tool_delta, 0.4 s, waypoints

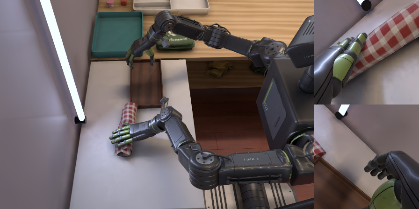R -67 931 981, 1 100 -1, -98 1 -19, 74, tips 15 2 125, 21 91 125, 4 91 125, -13 91 121, -28 93 108. L -83 1090 698, -15 99 0, 99 15 1, 29, tips 57 -105 71, 27 -144 96, 4 -153 102, -18 -145 98, -40 -123 85. Base. Camera 1085, 0 78 63, 100 0 0

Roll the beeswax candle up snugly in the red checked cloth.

R500501501500500500499t500500500i500500500m500500500r500500500l500500500 L499446523503499500501t499501504i500500500m500500500r500501500l500500500
